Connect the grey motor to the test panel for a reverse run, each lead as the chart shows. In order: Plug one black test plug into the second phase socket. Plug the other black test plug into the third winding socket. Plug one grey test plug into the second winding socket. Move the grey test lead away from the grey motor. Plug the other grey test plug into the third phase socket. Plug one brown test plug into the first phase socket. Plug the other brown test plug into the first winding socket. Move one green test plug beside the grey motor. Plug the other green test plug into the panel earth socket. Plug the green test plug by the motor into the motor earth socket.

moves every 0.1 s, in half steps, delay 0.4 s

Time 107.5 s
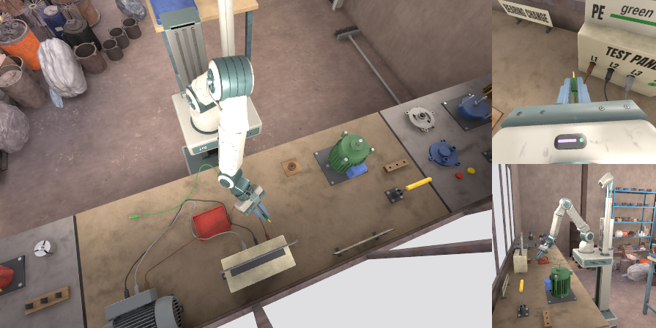C566 R518730294556565448432500427012e490611357

R419532449498532500500
R445530459498526500500
R468528470500520500500
R490520476500514500500
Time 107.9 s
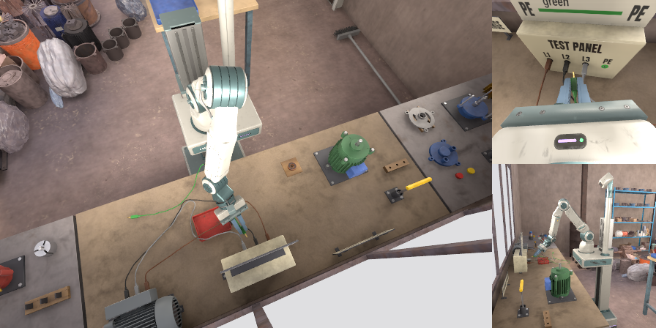C566 R496733281541565436416500446012e487613351

R500514484500510500500
R504508490
hold
R500500498500502502500
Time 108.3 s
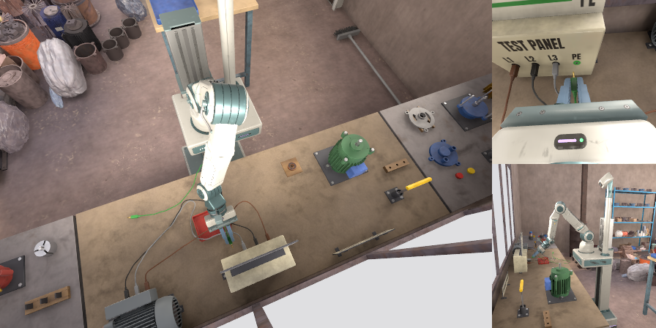C566 R486739273530565430408500461012e488620344

R500500500
R500500500500500500500
hold
hold
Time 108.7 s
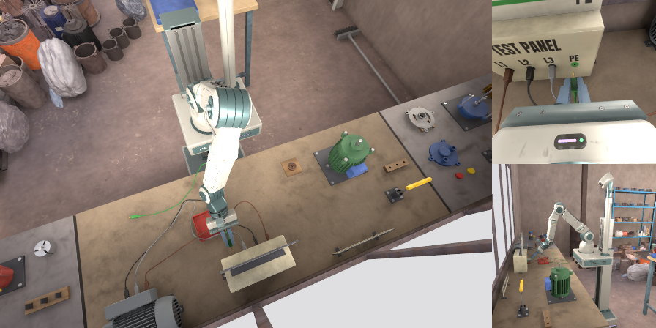C566 R487740271527565429407500464012e490622343

hold
R500500494
R500498486
R500498484
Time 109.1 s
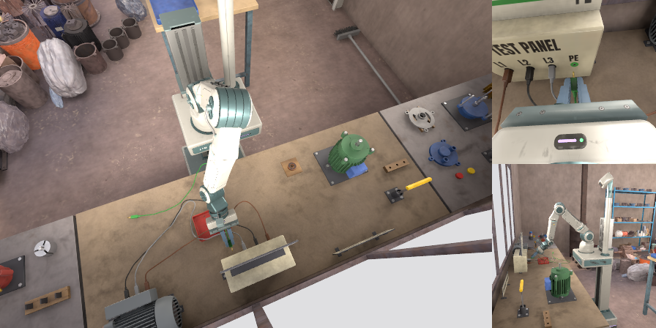C566 R487740271527565429406500465012e490622343

R500498486
R502500490
R502500494
R504500494
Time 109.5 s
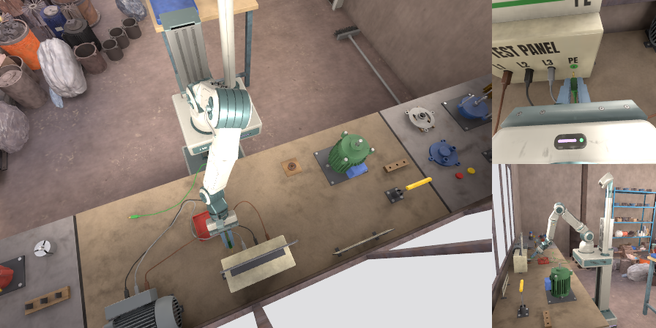C566 R487740270527565429406500465012e490622343

R504500490
R506500484
R506500480
R508500474
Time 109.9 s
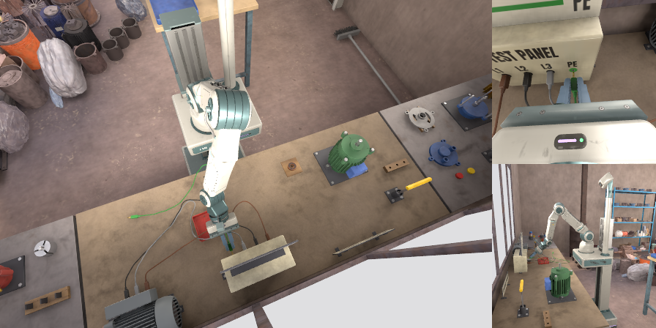C566 R487740268527565429406500465012e490622342

R508500476
R508500476
R510502474
R508502478
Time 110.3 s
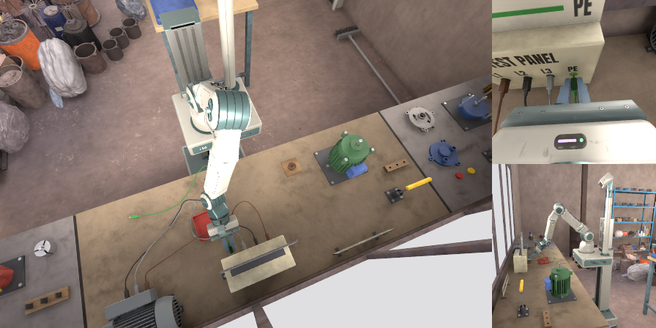C566 R488740265527565429406500465012e490623342

hold
hold
R504502486
R502502492
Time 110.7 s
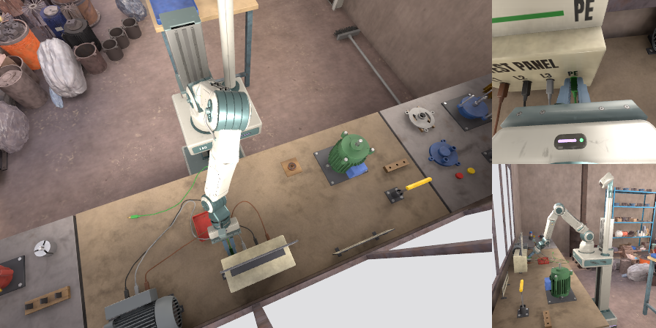C566 R489740263527566430406500465012e489623341

R500500496
R500500502
hold
hold
R498500502500500500516
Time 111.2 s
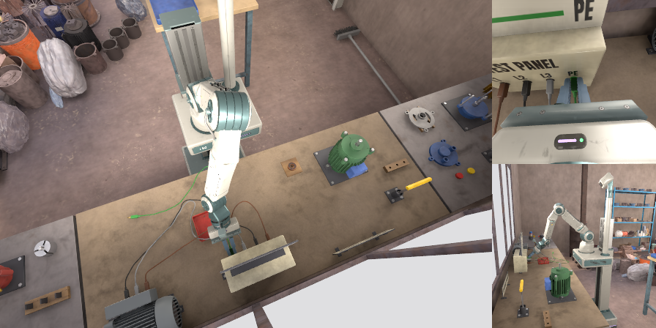C566 R489740263527566429406500465012e490623341

hold
hold
R502500500
R502498500
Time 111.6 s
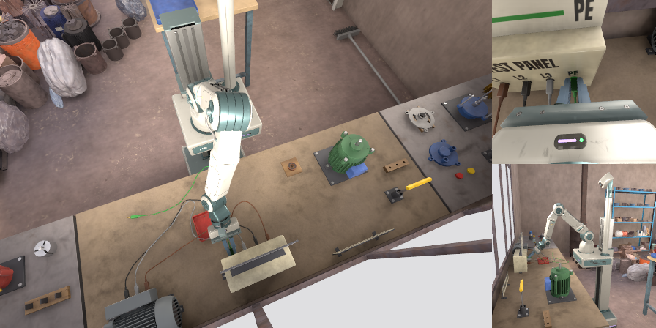C566 R489740263527565429406500465012e490623341

R498492506500504500500
R488480514500508500500
R472464524500518500500
R454454529500526500500
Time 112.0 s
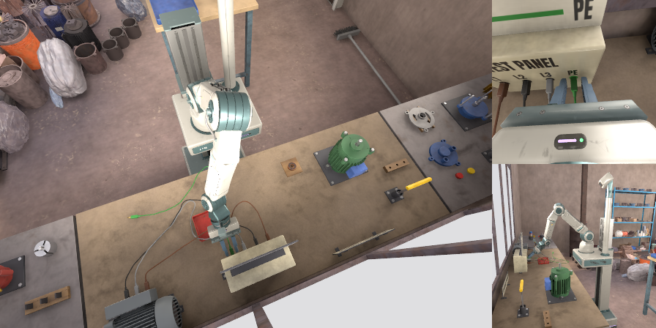C566 R489740264527565429406500465028e490623341

R434456531500534500500e513466548
R418464527500540500500e531480542
R410474523500542502500e548496533
R404482525500544502500e550506523
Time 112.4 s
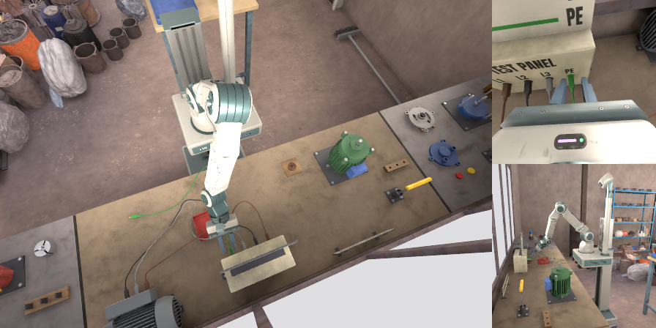C566 R485735267520565427404500473028e490620345

R402488527500544500500e554518515
R402494527500542500500e554528507
R402496527500542502500e550534499
R402498529500542502500e542536491
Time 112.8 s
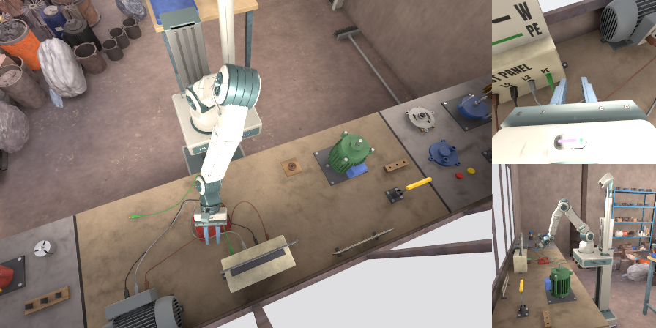C566 R469728273500565424400500499028e495615354

R402502529500544500500e534536483
R402506531500544500500e528540476
R402508531500542500500e526548470
R404508533500542502500e527554466
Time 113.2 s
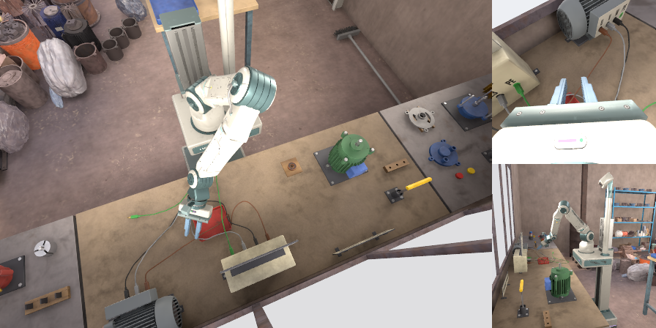C566 R449727278478566428404500529028e504619355

R406510531500542502500e523560462
R406514531500542500500e513560456
R406518533500542500500e503564452
R408520533500544500500e493558452
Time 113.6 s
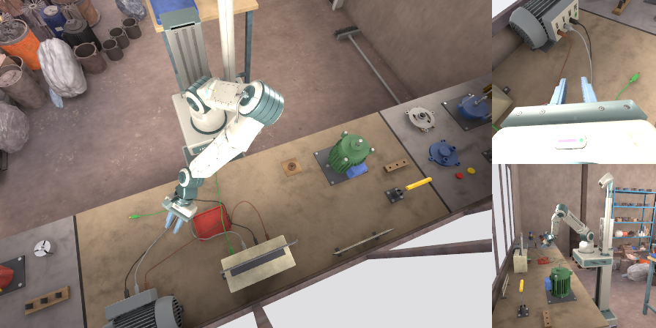C566 R429728285459566437417501555028e510627351

R410522533500544500500e481556450
R412524533500542500500e471548450
R412532533502542500500e459544447
R418540531500542500500
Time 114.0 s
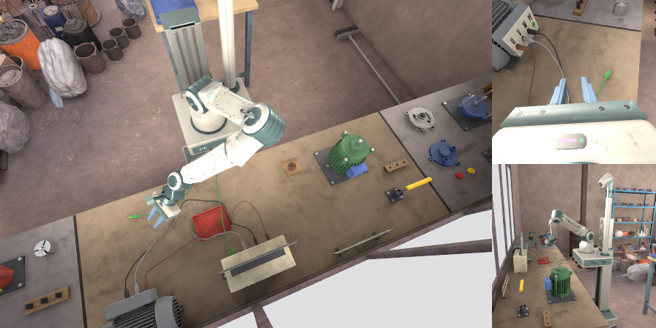C566 R410731291442566452436501577028e512639342

R430546527500540500500
R444548521500536500500
R464540513500528500500
R480528508500518500500
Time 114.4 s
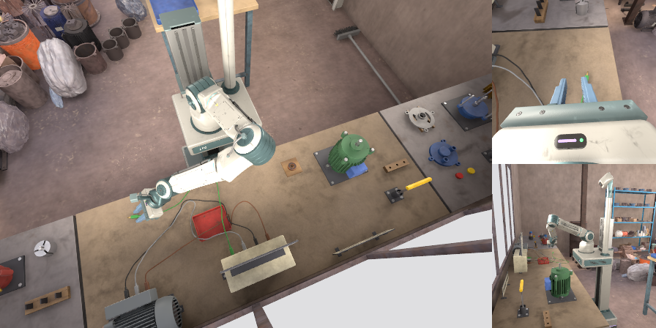C566 R392737298431566471462500592028e507649332

R494514502
hold
hold
hold
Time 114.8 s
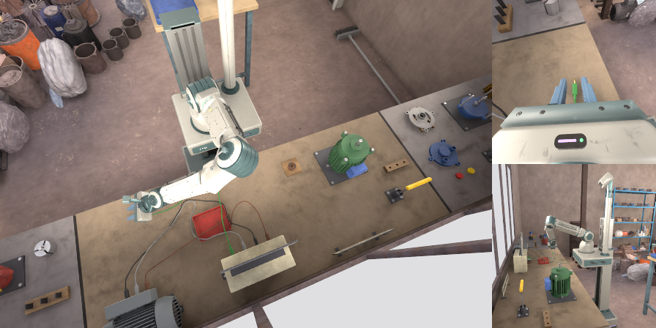C566 R382746301426566487484500599028e495653324

hold
R500500502500502500500
R500502500500502500489
R500508498
R498516498
R498526498
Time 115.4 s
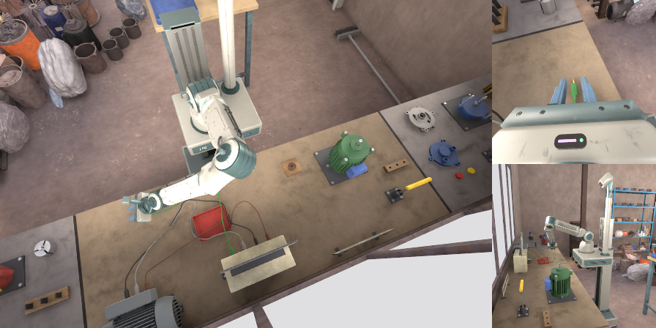C566 R382747301426566489485500599028e493653323

R498534496
R498534496
R500528498
R500518500
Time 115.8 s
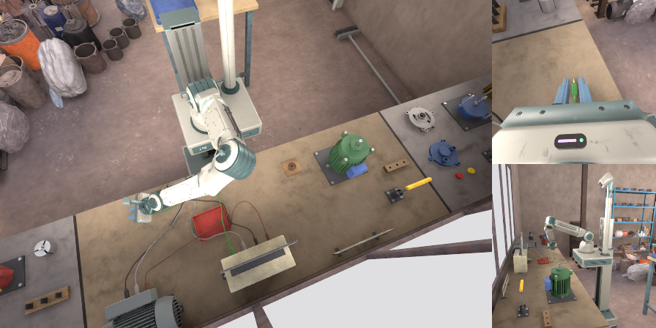C566 R382749301426566489486500599017e493655322

R500512502e510520498
R500506500
hold
hold
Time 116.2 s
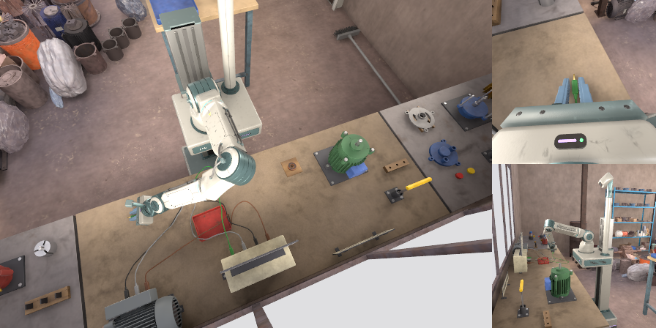C566 R381755301426566490486500599017e493661320

hold
R500500500500500500483
hold
hold
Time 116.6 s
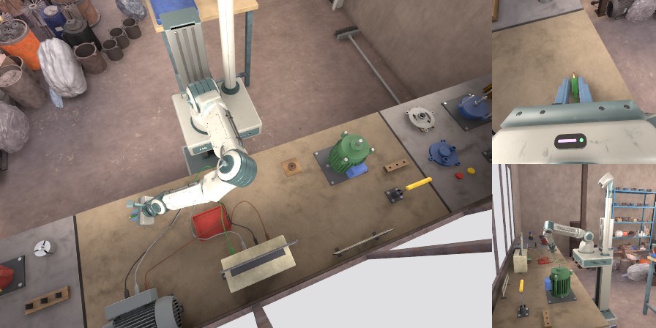C566 R381757301426566489486500599017e494664320

hold
R500494500500498500500
R502484500500496500500
R504470496500490500500
R504458488500482500500
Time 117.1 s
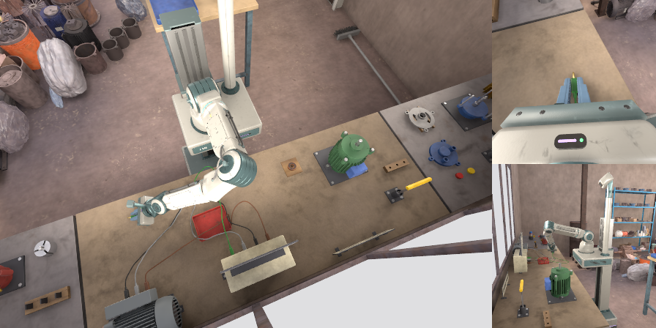C566 R381757301426566489486500599012e494664320

R502458474500474500500
R501466460500468500500
R499478448500462500500
R499484442500460500500
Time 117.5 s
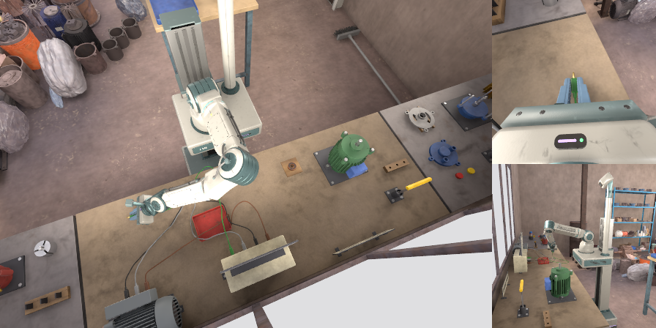C566 R382753300426566486481500598012e495663321

R499488440500458500500
R499490440498458500500
R497490442498458500500
R499490442500460500500
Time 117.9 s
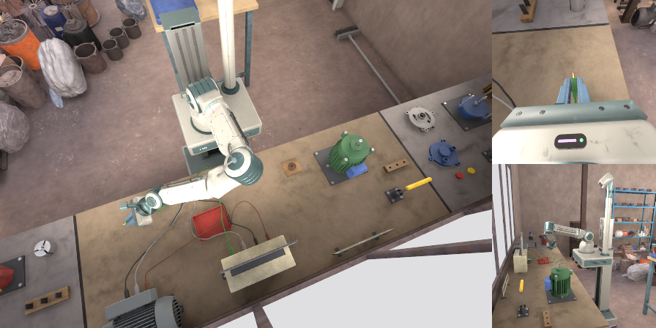C566 R382746292432566470459500591012e499665322

R499490442500460500500
R501490442500458500500
R501490442498458500500e460516483
R501490442498458500500e456516483
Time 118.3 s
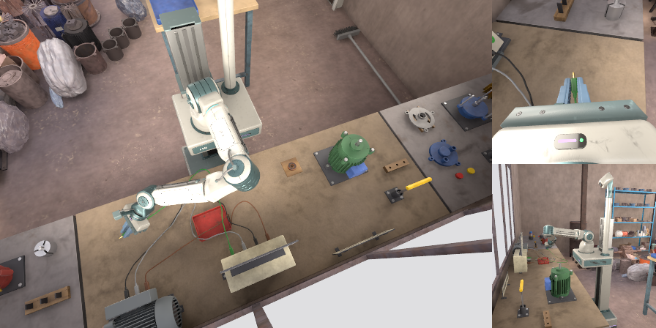C566 R381744280443566451435500576012e498673319

R501492444500458500500e450514483
R501492444500458500500e448504485
R503490446500460500500e446504487
R503490446500460500500e440504487
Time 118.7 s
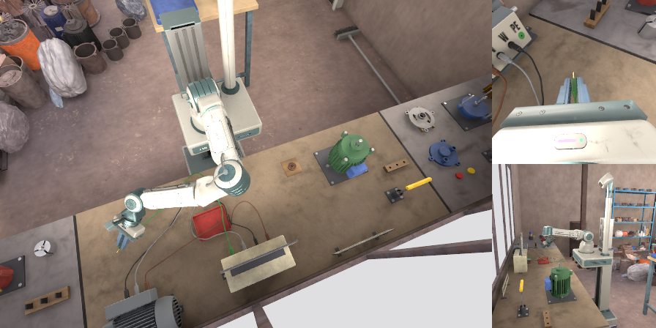C566 R381742268459566437416500555012e490675316

R503488446500458498500e442504489
R501490446500458498500e434508489
R503492448500458500500
R503490448500460500500
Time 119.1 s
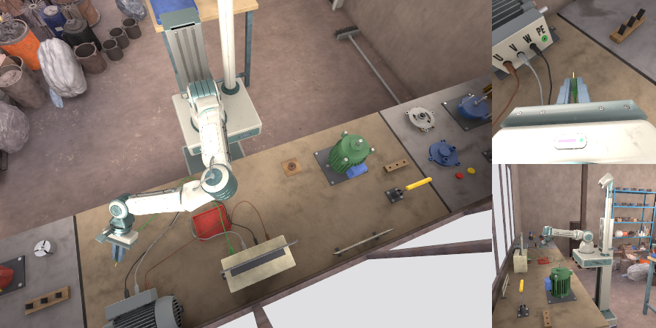C566 R382741257478566428404499529012e480677313

R503492448498460500500
R503492450498460500500e428514499
R505496456500466500500e438516501
R507500464500472500500e446516501
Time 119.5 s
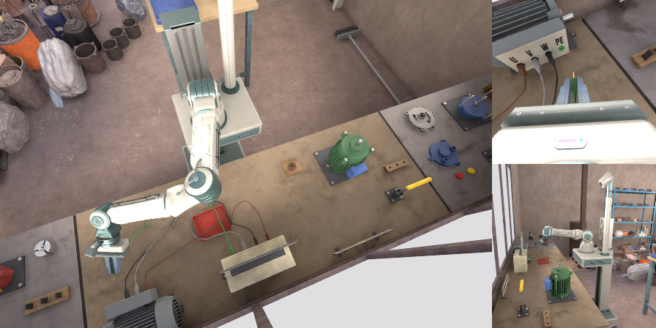C566 R382739246500567425400500500012e468679311

R508504472500480498500e462510503
R506510480500486500500e472512502
R506512486500492500500e482514500
R506506490498494500500
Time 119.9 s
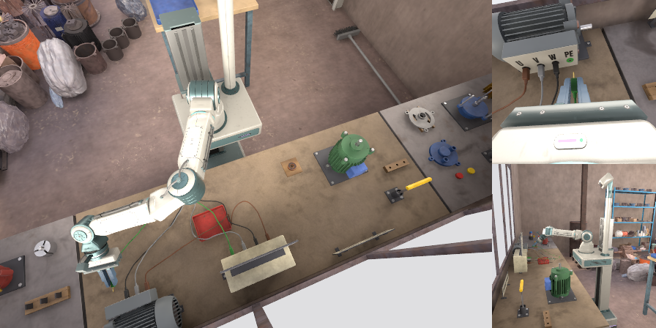C566 R383737237519567428403500474012e454681311

R502504494
hold
hold
R500500502
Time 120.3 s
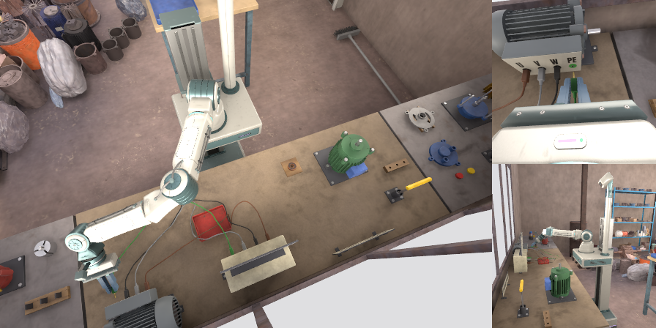C566 R384739233526567430406500465012e448683311

hold
hold
hold
hold
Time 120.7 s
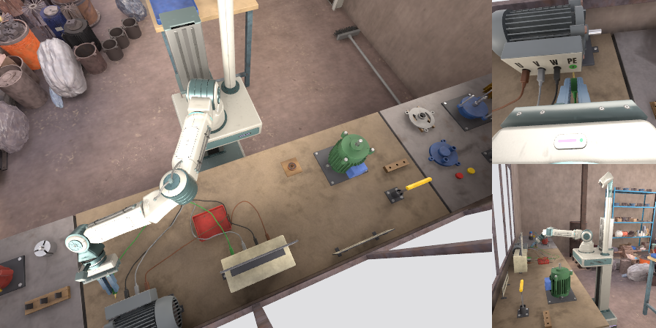C566 R384739232526566430406500465012e447684311

hold
R500498498
hold
hold
R500500500
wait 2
R504504496
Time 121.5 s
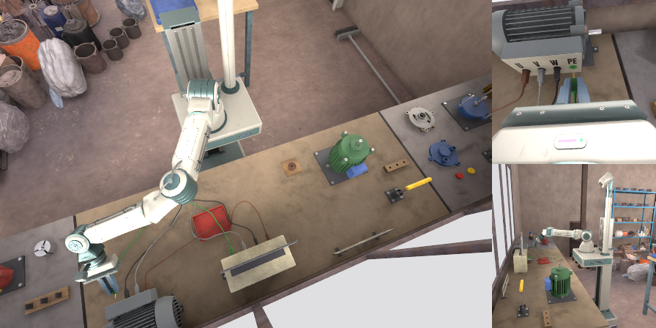C566 R384739232526566430406500465012e447684311

R506506492
R506506488
R504502490
R502500492
R502500494
R502500494
R504500492
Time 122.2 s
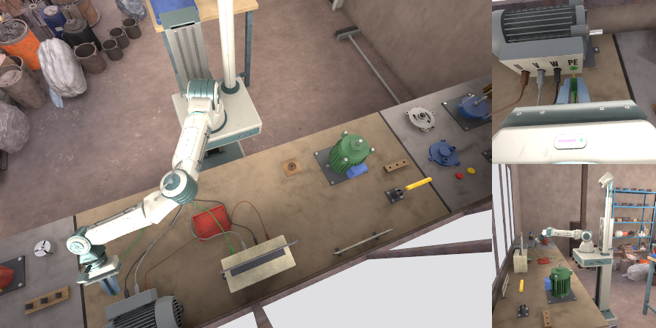C566 R385740231526566430406500465012e447684311

R506500486
R508500480
R510500474
R512500474e500508500
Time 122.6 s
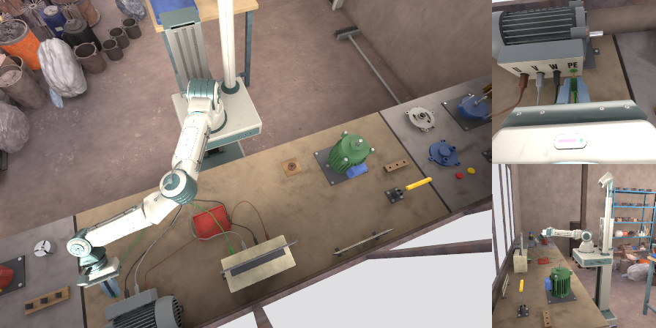C566 R386740229526566430406500465012e447684311

R512500474e502510500
R512502472498500500500
R512502472
R510502478
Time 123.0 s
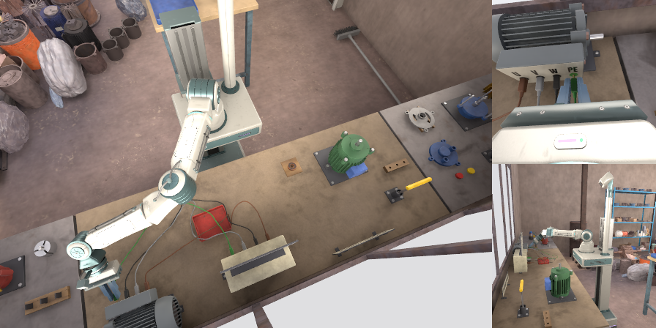C566 R387740227527566430406500465012e446684312

hold
hold
R508502486
R506502490
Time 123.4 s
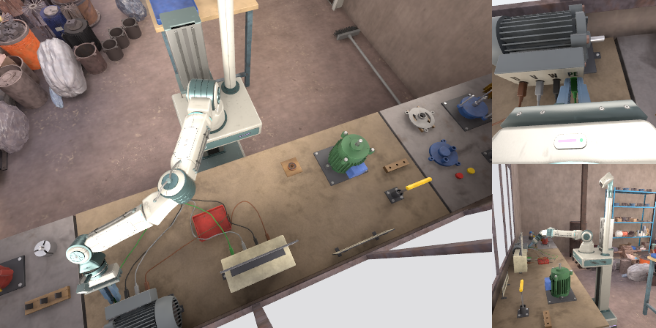C566 R387740225527567431407500464012e445685312

R504502496
R504502500
R504500500
R502500502
hold
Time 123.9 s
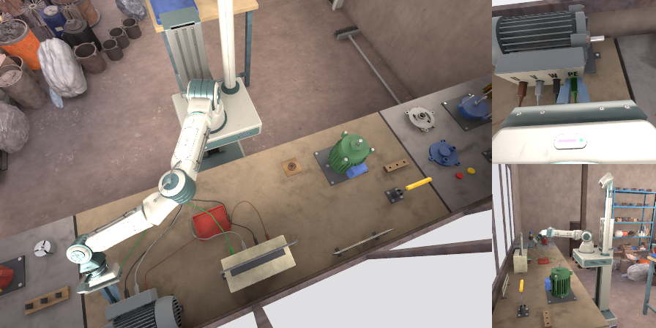C566 R387740225526567431406500465012e446685312

hold
R502500500500498500516
hold
hold
hold
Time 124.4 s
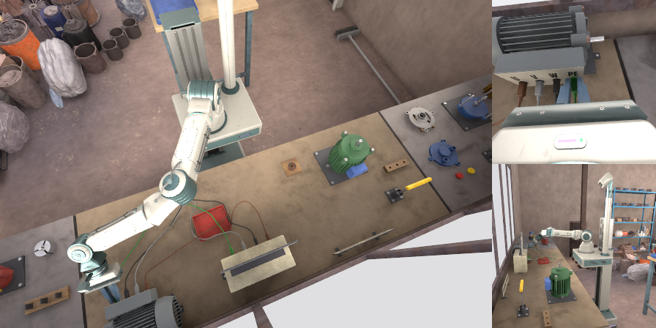C566 R387740225526566430406500465012e447685311

R500496506
R498486512
R492466526
R483442542e510466500
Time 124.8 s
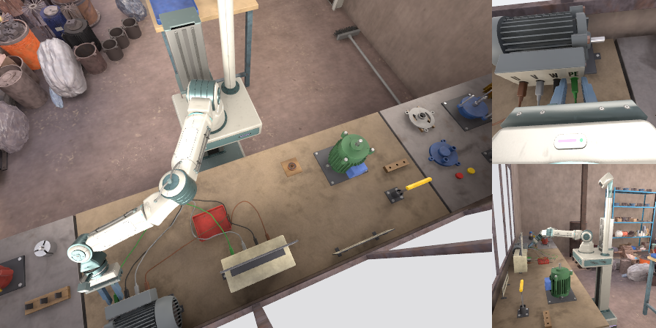C566 R387740225526566430407500464028e446685312

R477422556e514458502
R477414560e510450504
R481424552e502456504
R485444538
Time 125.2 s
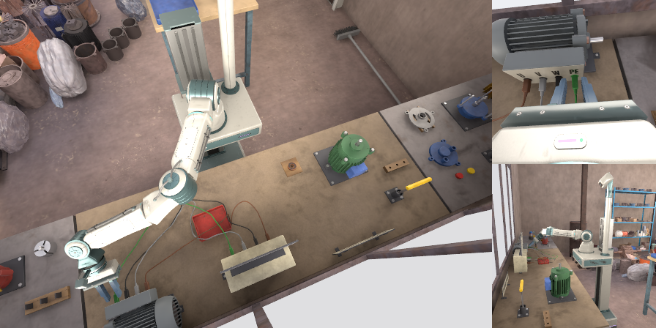C566 R386736229526566430407500464028e447683311

R492472522
R496488510
R500498502
hold
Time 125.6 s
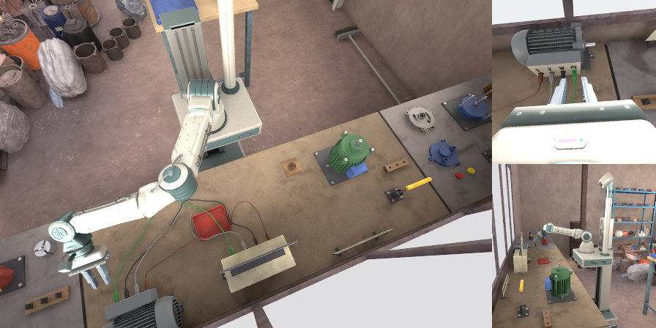C566 R382720240526566430407499465028e449673312

hold
hold
hold
hold
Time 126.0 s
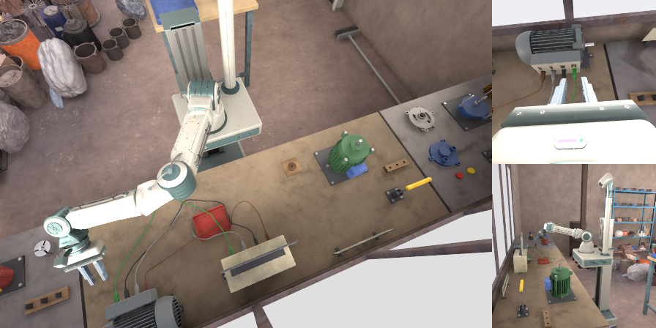C566 R381718242526566430407500464028e449671312

hold
hold
hold
hold
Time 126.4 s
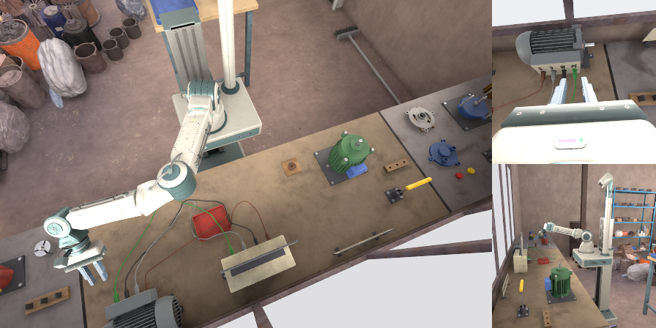C566 R381718242526566430407500464028e449671312

hold
hold
hold
hold
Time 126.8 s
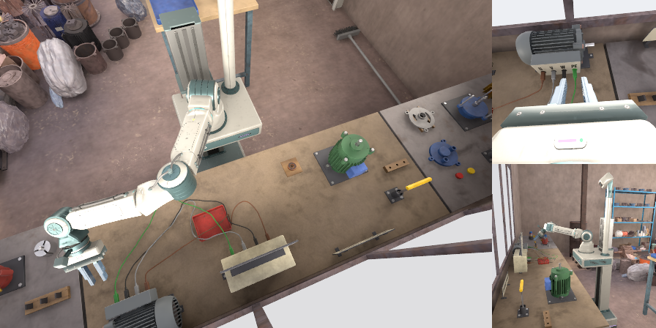C566 R381718242526566430407500464028e449671312

done
